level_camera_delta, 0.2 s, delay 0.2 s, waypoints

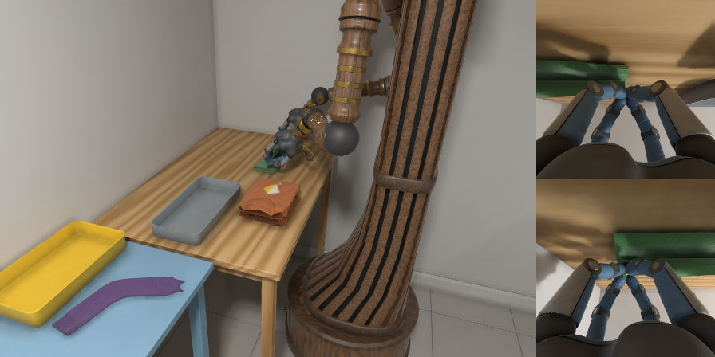R 94 723 1786, -54 82 19, -79 -40 -47, 9, tips 0 -15 177, 15 -2 175, -2 14 176, -12 1 176. L 21 718 1520, -60 77 22, 27 46 -85, 2, tips 0 12 175, 11 1 174, 0 -10 173, -11 0 175. Base. Camera 1580, 1 47 88, 100 -2 0

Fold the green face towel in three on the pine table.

R500500500499500499491t500508496i489502494m502488494r511499494 L500500500499500498498t500496498i493499496m500507496r508500495 B499500500
